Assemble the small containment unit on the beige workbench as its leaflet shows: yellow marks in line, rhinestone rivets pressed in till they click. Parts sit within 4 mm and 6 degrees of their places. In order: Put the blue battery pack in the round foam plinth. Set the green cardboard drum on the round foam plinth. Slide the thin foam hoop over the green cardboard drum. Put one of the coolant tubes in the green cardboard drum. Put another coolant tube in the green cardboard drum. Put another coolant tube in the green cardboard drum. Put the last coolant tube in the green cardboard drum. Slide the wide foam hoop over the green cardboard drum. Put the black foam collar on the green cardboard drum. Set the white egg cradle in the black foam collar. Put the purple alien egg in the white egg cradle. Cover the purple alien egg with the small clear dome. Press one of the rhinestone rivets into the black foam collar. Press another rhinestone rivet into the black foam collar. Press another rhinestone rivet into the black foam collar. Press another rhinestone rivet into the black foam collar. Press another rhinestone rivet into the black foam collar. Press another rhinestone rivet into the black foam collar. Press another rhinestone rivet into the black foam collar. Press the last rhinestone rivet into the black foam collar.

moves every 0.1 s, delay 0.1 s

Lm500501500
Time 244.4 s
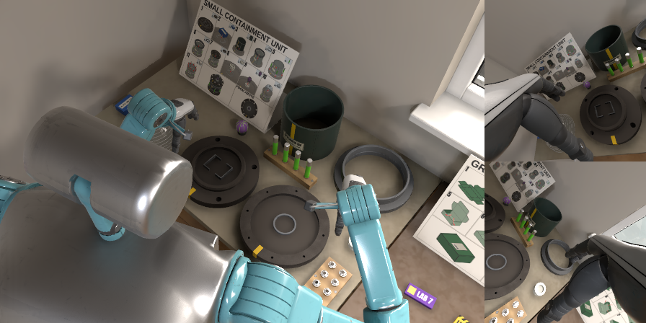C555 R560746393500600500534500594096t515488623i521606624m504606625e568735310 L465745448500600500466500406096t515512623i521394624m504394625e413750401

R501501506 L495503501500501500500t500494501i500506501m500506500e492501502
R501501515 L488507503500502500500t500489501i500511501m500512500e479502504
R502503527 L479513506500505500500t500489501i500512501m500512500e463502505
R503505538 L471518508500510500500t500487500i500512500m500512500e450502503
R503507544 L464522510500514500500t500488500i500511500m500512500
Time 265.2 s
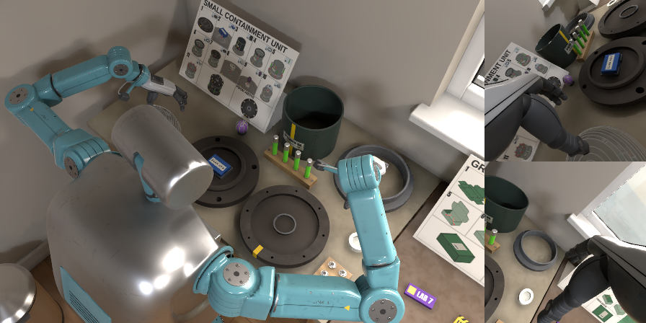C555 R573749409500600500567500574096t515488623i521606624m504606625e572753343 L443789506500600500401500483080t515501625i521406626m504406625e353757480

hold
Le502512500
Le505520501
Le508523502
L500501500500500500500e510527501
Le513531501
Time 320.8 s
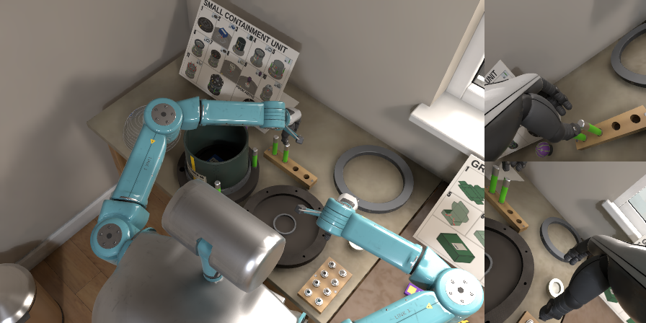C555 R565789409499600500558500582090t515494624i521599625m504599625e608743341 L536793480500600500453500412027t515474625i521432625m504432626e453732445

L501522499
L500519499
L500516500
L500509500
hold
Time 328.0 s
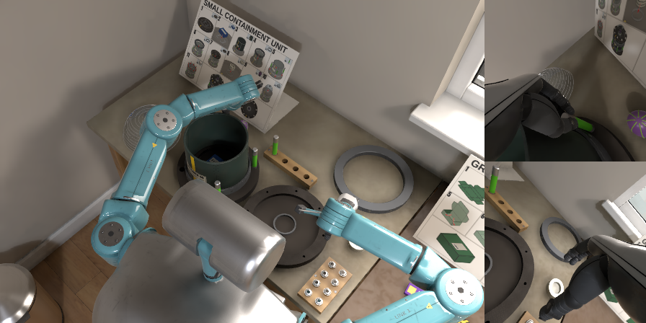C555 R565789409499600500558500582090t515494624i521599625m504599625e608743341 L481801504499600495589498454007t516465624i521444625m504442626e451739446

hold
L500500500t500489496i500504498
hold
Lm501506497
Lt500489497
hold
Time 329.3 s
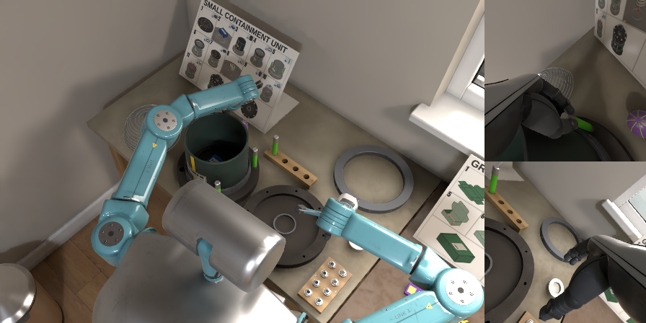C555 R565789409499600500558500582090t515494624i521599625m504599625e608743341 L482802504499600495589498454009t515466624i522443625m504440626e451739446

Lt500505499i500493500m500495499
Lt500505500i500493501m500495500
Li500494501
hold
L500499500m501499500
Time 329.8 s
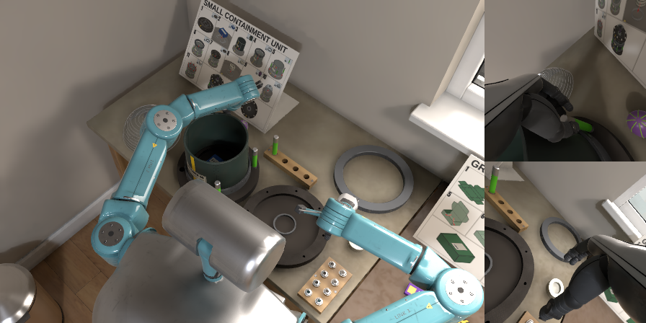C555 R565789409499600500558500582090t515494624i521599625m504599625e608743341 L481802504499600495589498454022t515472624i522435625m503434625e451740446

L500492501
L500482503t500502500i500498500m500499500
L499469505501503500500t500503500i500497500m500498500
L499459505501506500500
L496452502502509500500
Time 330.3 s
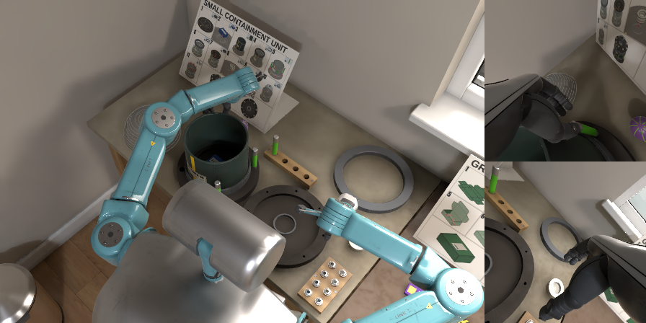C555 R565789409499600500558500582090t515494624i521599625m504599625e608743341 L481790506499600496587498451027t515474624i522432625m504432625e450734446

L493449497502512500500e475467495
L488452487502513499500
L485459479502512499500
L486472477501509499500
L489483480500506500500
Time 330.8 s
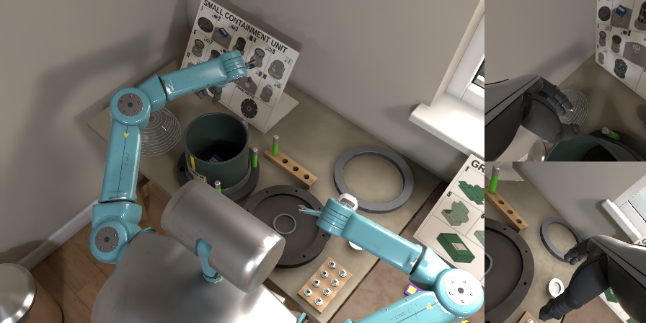C555 R565789409499600500558500582090t515494624i521599625m504599625e608742341 L476768500500600500576500435028t515475624i522432625m504432625e436721444

L493492488500503500500
hold
hold
hold
hold
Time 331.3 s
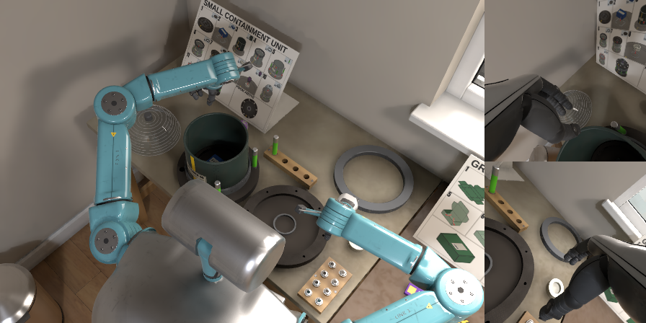C555 R565789409499600500558500582090t515494624i521599625m504599625e608743341 L474765496500600500573500432028t515475624i522432625m504432625e428718443

L500500499 B501498496
B505491483
B509481465
B513473450
B514470444
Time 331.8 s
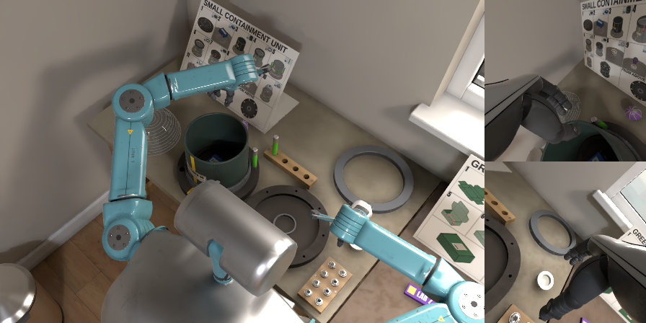C555 R581789399500600500565500576090t515494624i521599625m504599625e617742328 L498765494500600500566500425028t515475624i522432626m504432625e448718446

B513473449
B510480462
B505490480
hold
hold
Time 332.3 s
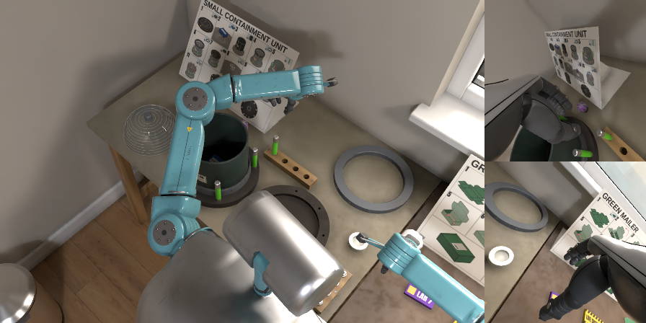C555 R600789384499600500574500568090t515494624i521599625m504599625e627743309 L529765488500600500557500418028t515475624i522432625m504432625e473718447

hold
hold
L501500500
hold
hold
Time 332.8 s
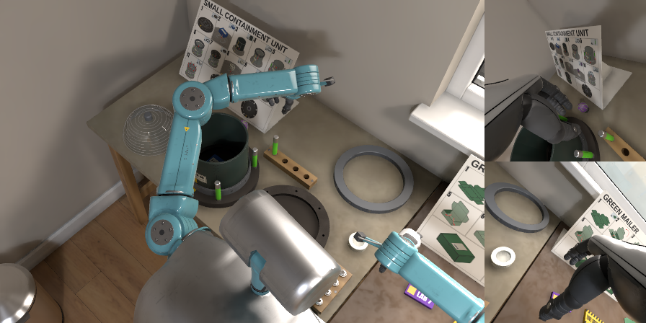C555 R599789385499600500574500568090t515494624i521599625m504599625e627742310 L528765489500600500557500418028t515475624i522432625m504432625e472718447

hold
L500508500
L500517500
L500528500
L501535500
L501539499
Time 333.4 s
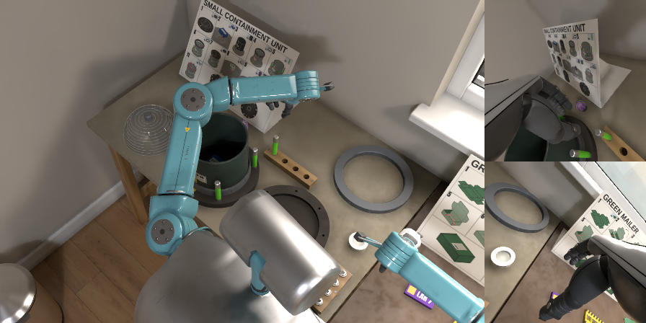C555 R599789385499600500574500568090t515494624i521599625m504599625e627742310 L528772489500600500557500418028t515475624i522432625m504432625e472721448

L500538500e500514504
L500532500e502511503
L500523500
L501512500
hold
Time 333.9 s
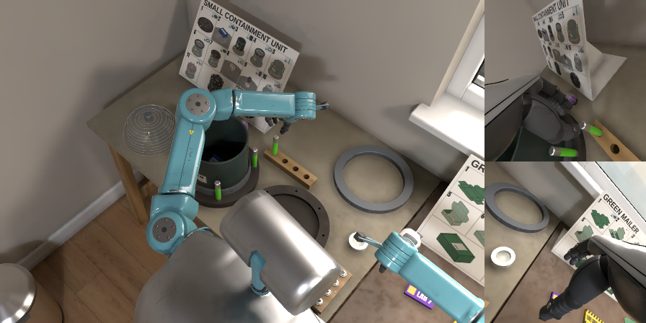C555 R599789385499600500574500568090t515494624i521599625m504599625e627743310 L528790489500600500557500418028t515475624i522432625m504432625e473729450

hold
hold
L499508499
L499516499499501500500
L499522499
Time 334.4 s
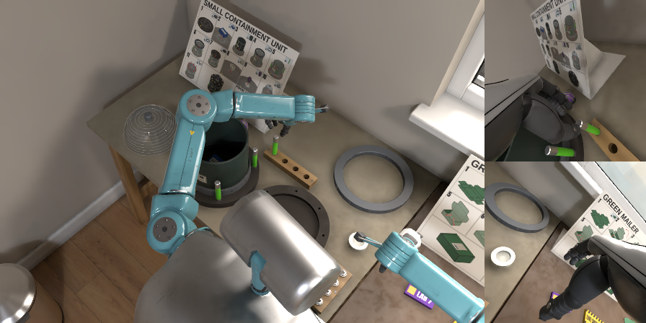C555 R599789385499600500574500568090t515494624i521599625m504599625e627743310 L528794488500600500557500418028t515475624i522432625m504432625e473731451

L500522500
L500520500
L500515500
L500509500
hold
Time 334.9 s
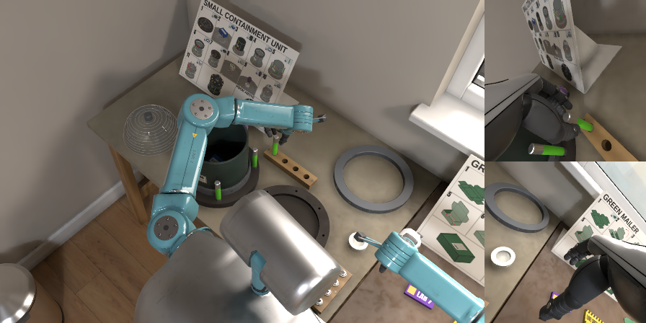C555 R599789385499600500574500568090t515494624i521599625m504599625e627743310 L528802488500600499557499418028t515475624i522432625m504432625e474735451

hold
Lt500496500i499503500m500503500
Lt500494500i499505500m500505500
Li500505500m500505500
Lt500495500i500506500m500505500
Lt500496500i500506500m500505500
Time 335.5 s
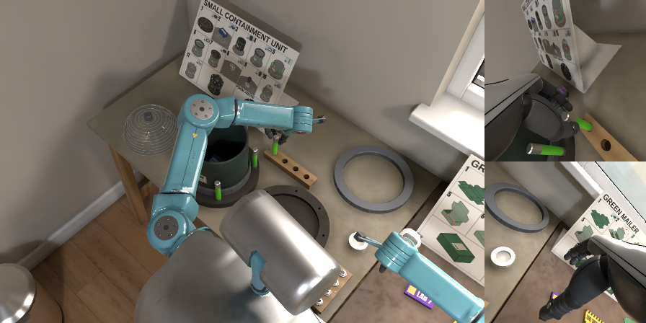C555 R599789385499600500574500568090t515494624i521599625m504599625e627743310 L528803488500600499556499417019t515470624i521436626m504436625e474735451

Lt500496500i500506500m500505500
Lt500496500i500506500m500505500
Lt499500500i500506500m500506500
Lt500497499i500503499m500501499
Lt501491497i500504498m500502498
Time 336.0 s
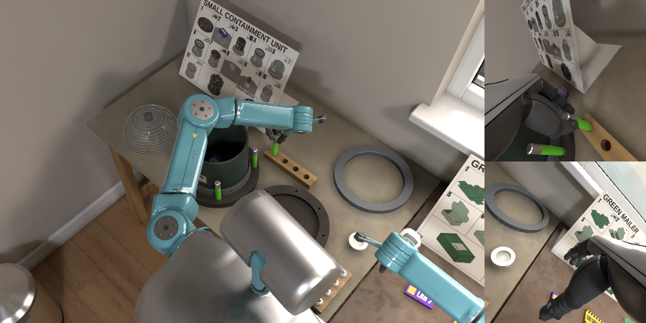C555 R599789385499600500574500568090t515494624i521599625m504599625e627743310 L528802488500600499556499417010t515468625i521444626m504443626e474735451

Lt501485495i499505497m500502498
Lt501485495i499507497
Lt501491498i499505498
Li500506498
L500498500
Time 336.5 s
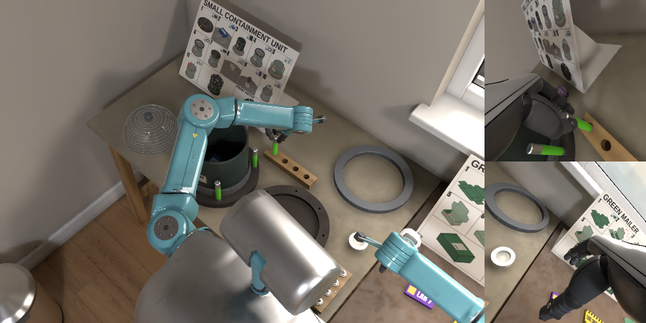C555 R599789385499600500574500568090t515494624i521599625m504599625e627743310 L528803488500600499557499418008t515465624i521444625m504442625e474735451

L500490500t500491497
L500482500e499489498
L498480504e499488498
L496481511
L488484522500501500500
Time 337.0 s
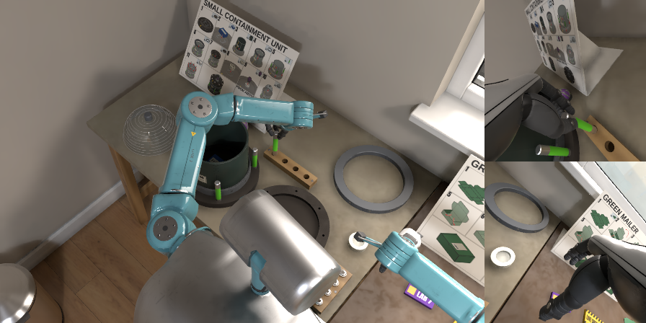C555 R599789385499600500574500568090t515494624i521599625m504599625e627743310 L528796489500600499556499417007t515465624i521444625m504441626e473731451

L480485532500503500500
L470485537501506500500
L463484537501507499500e469497500
L457482532501507499500e463496498
L452482526500507499500e459497496
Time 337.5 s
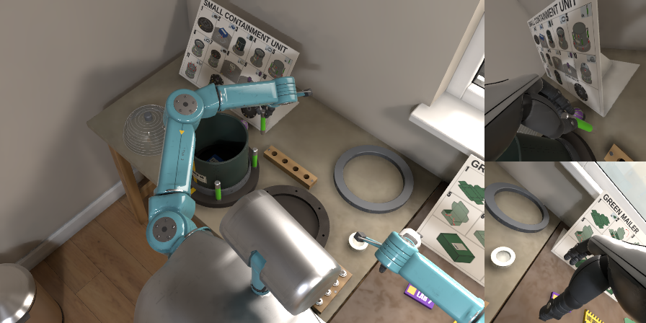C555 R599789385499600500574500568090t515494624i521599625m504599625e627742310 L516788505501600500550499414007t515465624i521444625m504441626e463730451

L449483519500507500500e456501494
L447483513501507500500t501491497m501505498e453503490
L446483504501507500500t501489497i499506498e449506486
L445484495501507500500t501488496i499507497m501506497e449509483
L446487487500506500500e447516478
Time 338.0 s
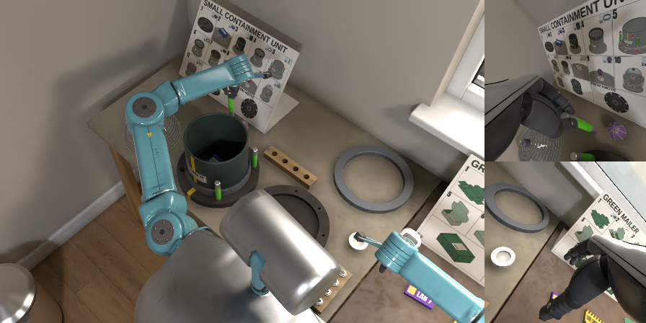C555 R599789385499600500574500568090t515494624i521599625m504599625e627742310 L487778514501600500538500407007t515465624i521444625m504441626e434732445

L448490480500506499500e450522475
L452494472500507499500
L456497465500507500500
L462503458499507500500
L469509454499507500500
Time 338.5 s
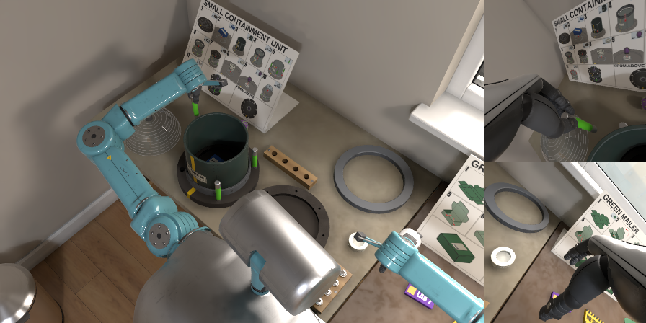C555 R599789385499600500574500568090t515494624i521599625m504599625e627742310 L461775501503600501526500403006t516465624i521445625m504442625e409748430

L476516452499507500500
L483522452499506500500
L491529456499506500500
L497534463499506500500e488527465
L500533475499504500500e494521474
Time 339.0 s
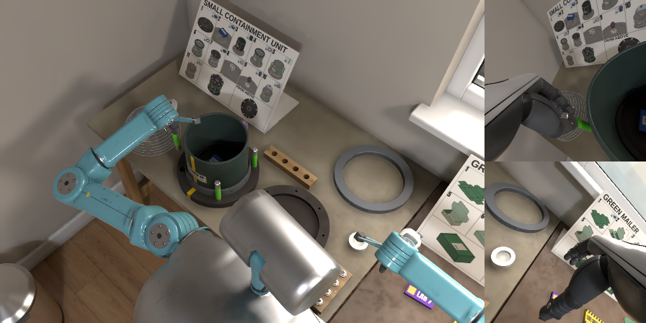C555 R599789385499600500574500568090t515494624i521599625m504599625e627743310 L451786477503600501514501401006t516465624i521445625m504442625e397766410

L501526487t501490497i499505499
L501515495t500492498i500504499m500505498
hold
hold
hold
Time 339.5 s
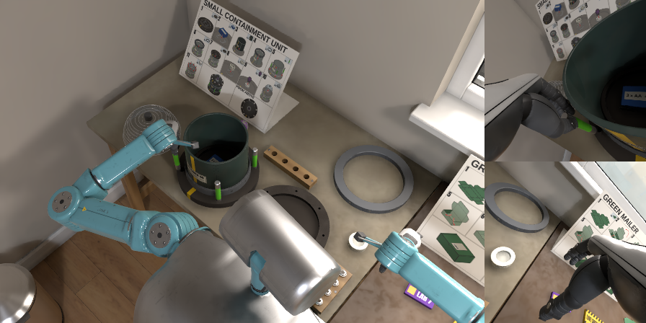C555 R599789385499600500574500568090t515494624i521599625m504599625e627742310 L451795472503600500512500401007t516465624i522444625m504442625e396769405

hold
L501501501
L503502501
L504502501501500500500
L504502500
L504502500
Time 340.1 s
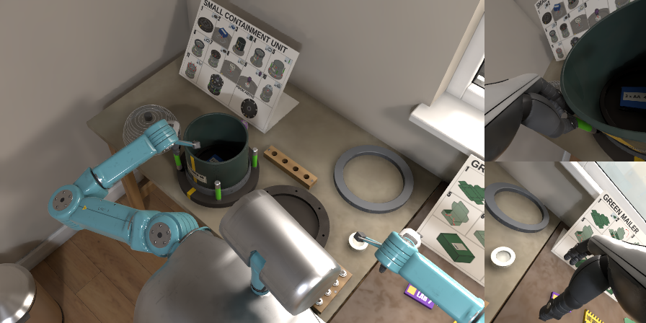C555 R599789385499600500574500568090t515494624i521599625m504599625e627742310 L453795472503600501512501401007t516465624i522444625m504442625e397768406

L504502500501500500500
L503503500
L501504500
L500505500
L500506500
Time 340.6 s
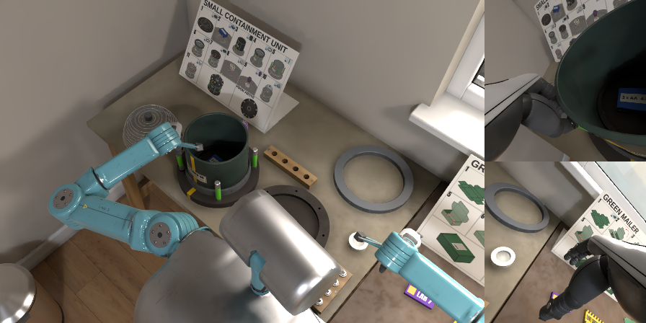C555 R599789385499600500574500568090t515494624i521599625m504599625e627742310 L454797472503600502512501401007t516465624i522444625m504442625e397768406

L500506500
L500506500
L500506500
L500505500
L500504500
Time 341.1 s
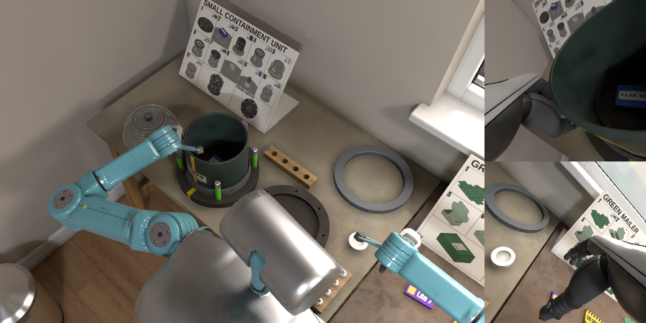C555 R599789385499600500574500568090t515494624i521599625m504599625e627742310 L454800472503600502512501401007t516465624i522444625m504442625e396768406

L500504500
L500504500
L500504500
L500500500t501489497i499505498m500506498
Li499506498
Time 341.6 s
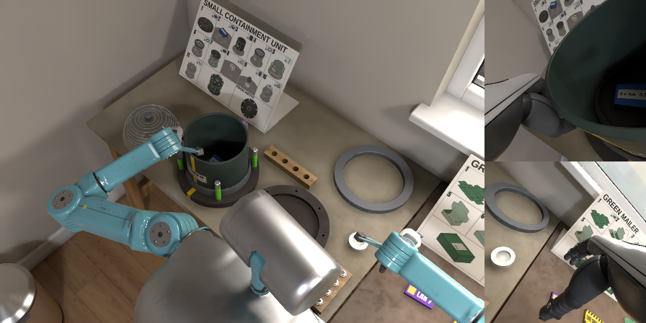C555 R599789385499600500574500568090t515494624i521599625m504599625e627742310 L454802472503600502512502401007t516465624i522445625m504442625e396768405

hold
Lt501489496
Lm501506497
hold
L499500500t501491497i499505498m501505498
Lt500496499i500502499m500502499
Lt499500500i500499500m499500500
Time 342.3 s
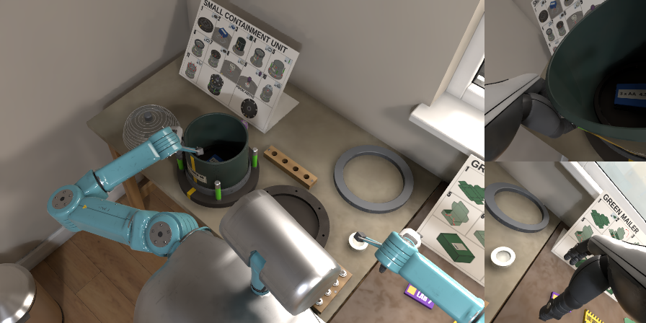C555 R599789385499600500574500568090t515494624i521599625m504599625e627742310 L454801472503600502512501401007t516465624i521445625m504442625e396768405

Lt500501500i500499500m499499500
Lt500502500i500498500m500498500
Lt500502500i500498500m500497500
Lt500504500i500494500m500495500
Lt500506500i500492500m500494500
Lt500504500
hold
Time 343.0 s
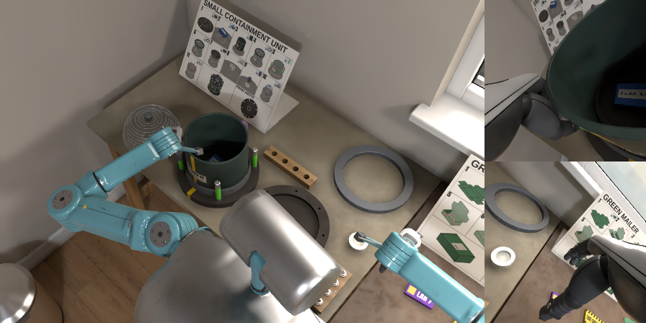C555 R599789385499600500574500568090t515494624i521599625m504599625e627742310 L454801472503600502512501401018t515470624i521438625m503436626e396768405

Rt500501500i500498500m500499500
R498500507t500505500i500495500m500495500 L499493500
R495501516 L497483500t500501500i500498500m500499500
R493503528501500501500t500506501i500496501m500498500 L495470500500501500500t500507500i500493500m500494500
R492505538503500502500t500500499i500499500m500499500 L494459500500502500500t500512500i500487500m500488500e503498508
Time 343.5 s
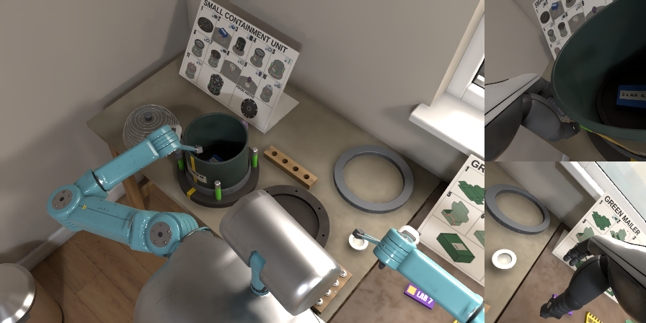C555 R598790389499600500574500568081t515499625i521594625m504595625e625743316 L453797472503600502512501401024t515473624i522434625m504433626e396767406

R495508545503499503500t500500499 L499452501500504499500t500517500i500484500m501484500
R500510548504499503500i500501500 L506451502500506499500t500518500i500482500m501483500
R506513549504499503500i500501500 L518458503499507499500t500518500i500483500m500483500
R512514549504500503500e488509524 L530466505499507499500
R517516547504500503500t500500501e489510521 L542478508500507499500
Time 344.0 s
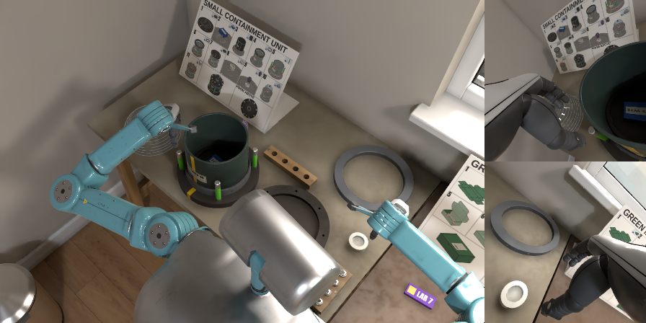C555 R598795413494600505573501569080t515499624i521594626m504595625e619748331 L457773473505600501502501400071t515496625i522409626m504410626e400759417

R522517544505499503500e489512518 L551488509500508499500
R528519540505499503500e490514515 L556496509500509499500
R533519537505500503500e489513514 L556501509500509499500
R537521532504500503500 L556507509500509498500
R540521529504499503500 L556509509500508498500
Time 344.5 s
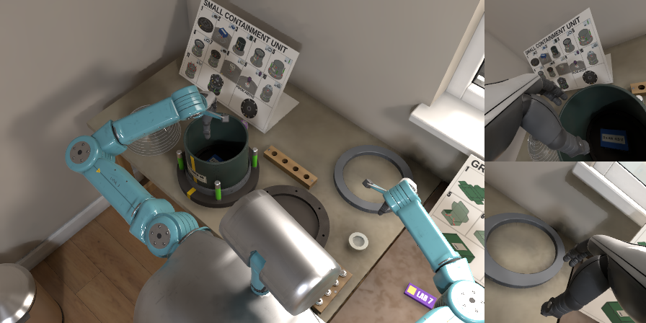C555 R611804435488599511572501569080t515499625i521594626m504595625e613754341 L484769477506600500487501401079t515501624i522406625m504406626e413743434

R540523523504499503500 L555512509500508498500
R538523518504500502500 L554513509500509498500
R530521512504500501500 L554515509500509498500e537482520
R520519506 L554516509500509498500
R511513502 L554517509500509498500
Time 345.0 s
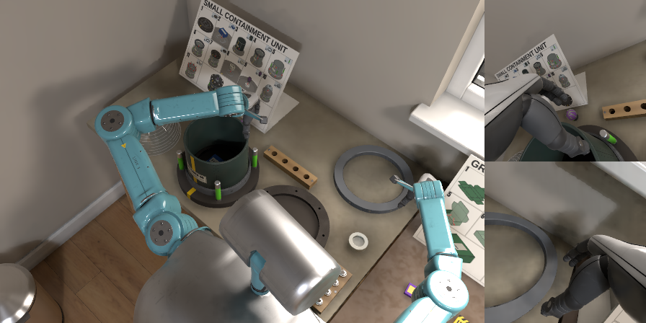C555 R629815444483597516571501570080t515499625i521594626m504595625e606761348 L513776481508600498472500404079t515501624i522406625m504406626e432732445

L553519509500508498500
L552520509500508498500
L552521509500509498500e546500511
L552523509500509498500e546502508
L551524510500509498500
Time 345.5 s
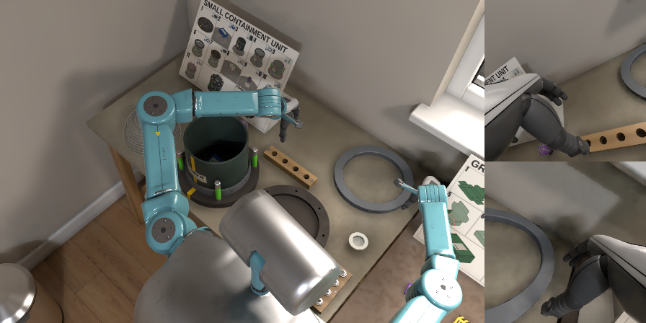C555 R630818445483597517571500570080t515499625i521594626m504595625e606762348 L541786485509599495458500409079t515501624i522406625m504406626e457731451

L550525509500509498500
L549527509500508498500
R500501500 L549529509500508498500
L546532509500508498500
L540536508501508499500
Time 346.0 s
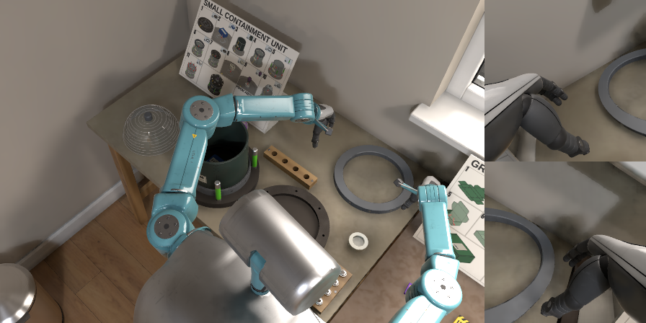C555 R631818445483597517571500570080t515499625i521594626m504595625e605762348 L565798488510599492445499416079t515501624i522406625m504406626e477738451

L533539507501507499500
L521536505501505499500
L509531504e515518493
L501519503501500499500
hold
